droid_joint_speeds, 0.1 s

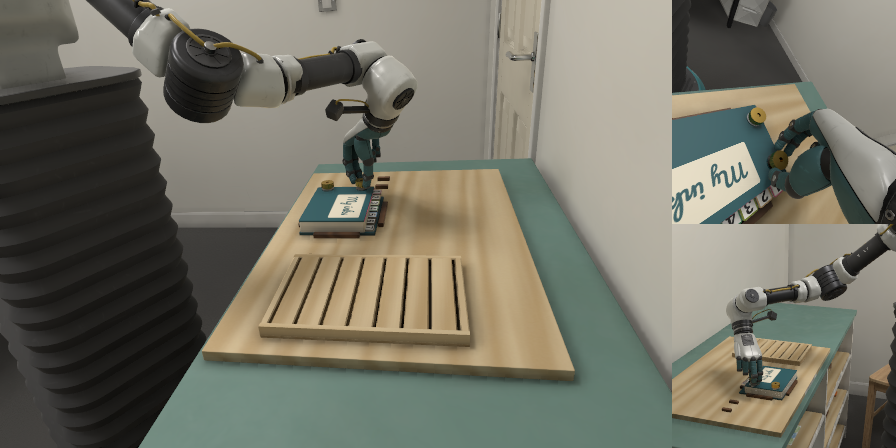R joints 6 48 80 83 -79 -77, 383 -441 67, 1 0 -100, 40 91 0, 23, tips 15 28 124, 24 66 125, 6 66 125, -10 40 66, -21 39 59. Torso joints 449. Base. Camera -333 -1018 404, 67 61 -43, 64 -76 -9

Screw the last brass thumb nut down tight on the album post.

[0.63, -0.35, -0.62, -0.53, -0.98, -1.09, 0.83, 0.000, 0.016, 0.000, 0.000, -0.012, 0.000, 0.000, -0.012, 0.000, 0.000, 0.000, 0.000, 0.000, 0.000, 0.000, 0.000, 0.000, 0.000, 0.00]
